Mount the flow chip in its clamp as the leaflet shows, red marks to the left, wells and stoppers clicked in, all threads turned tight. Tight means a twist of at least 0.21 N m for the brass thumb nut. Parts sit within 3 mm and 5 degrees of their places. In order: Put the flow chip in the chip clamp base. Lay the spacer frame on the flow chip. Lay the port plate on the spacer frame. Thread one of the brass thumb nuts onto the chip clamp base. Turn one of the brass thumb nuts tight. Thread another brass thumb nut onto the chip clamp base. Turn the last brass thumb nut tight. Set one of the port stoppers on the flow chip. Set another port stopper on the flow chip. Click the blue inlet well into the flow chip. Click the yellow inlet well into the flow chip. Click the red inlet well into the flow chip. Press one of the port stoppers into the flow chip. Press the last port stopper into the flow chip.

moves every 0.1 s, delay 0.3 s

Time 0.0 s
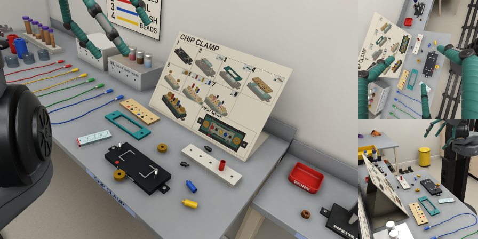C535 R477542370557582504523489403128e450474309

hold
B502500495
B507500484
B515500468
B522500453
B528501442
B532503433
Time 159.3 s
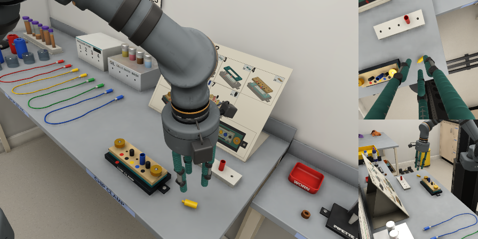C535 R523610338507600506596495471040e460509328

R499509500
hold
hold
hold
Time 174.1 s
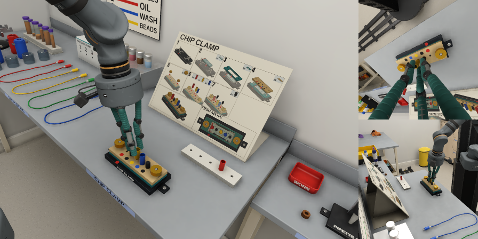C535 R481609368520597490412523543017e429503343

R500500501507500513500
R499499501505500508500
hold
hold
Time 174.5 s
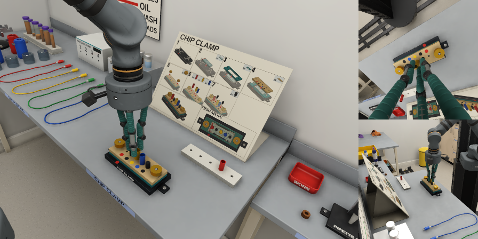C535 R482609367501600499410501544017e437503342

hold
hold
R500502500500499500490
R500503500
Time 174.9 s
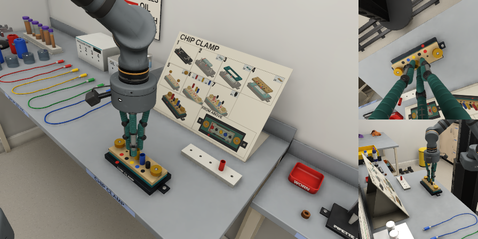C535 R482609368500600500410500544017e439503342

R500506500
R500508500
R500510500
R500513500500500501504
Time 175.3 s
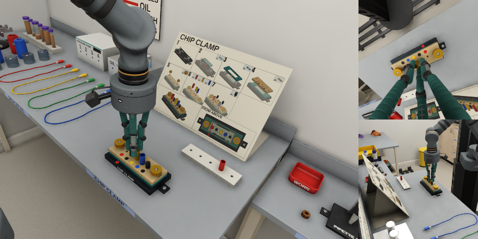C535 R482610368500600500410500543017e439503342

hold
hold
hold
hold
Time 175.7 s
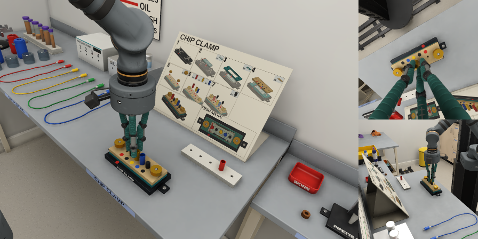C535 R482610367501600501410501543016e439504342

hold
hold
R500507501
R500502501
R500500500
R500498500500500501490
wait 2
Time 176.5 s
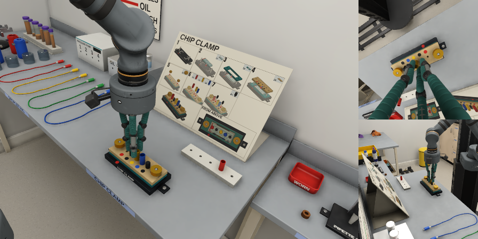C535 R482610368500600500410500543017e439504342

hold
R500498500500500500504
hold
hold
